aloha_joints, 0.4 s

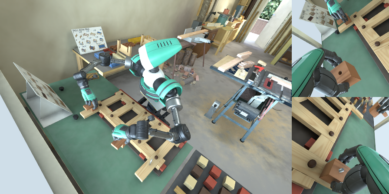R joints 106 34 -87 80 122 -74 -61, 548 -41 94, 3 1 -100, -24 97 0, 43, tips 15 17 124, 24 75 125, 7 75 125, -10 43 56, -22 42 50. L joints 74 64 -25 87 104 -102 -46, 510 355 193, 2 0 -100, -35 94 -1, 38, tips 15 -22 124, 24 -75 125, 6 -75 125, -10 -43 56, -22 -42 50. Torso joints 162. Base. Camera 716 705 849, -50 -58 -65, -83 53 16
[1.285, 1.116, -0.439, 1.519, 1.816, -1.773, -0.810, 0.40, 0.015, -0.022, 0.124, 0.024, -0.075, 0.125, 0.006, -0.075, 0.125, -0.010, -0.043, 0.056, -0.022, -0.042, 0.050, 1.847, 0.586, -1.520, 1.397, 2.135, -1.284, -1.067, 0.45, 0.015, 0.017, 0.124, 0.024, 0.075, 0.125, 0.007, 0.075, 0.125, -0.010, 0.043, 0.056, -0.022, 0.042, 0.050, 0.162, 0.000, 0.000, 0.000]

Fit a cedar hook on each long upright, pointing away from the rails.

[1.032, 1.405, -0.302, 1.491, 2.044, -1.799, -1.087, 0.24, 0.017, -0.050, 0.116, 0.022, -0.061, 0.122, 0.006, -0.061, 0.121, -0.010, -0.044, 0.056, -0.021, -0.041, 0.051, 1.888, 0.592, -1.489, 1.391, 2.149, -1.335, -1.035, 0.62, 0.015, 0.009, 0.124, 0.024, 0.084, 0.125, 0.007, 0.084, 0.125, -0.010, 0.040, 0.062, -0.021, 0.040, 0.054, 0.162, 0.000, 0.000, 0.000]
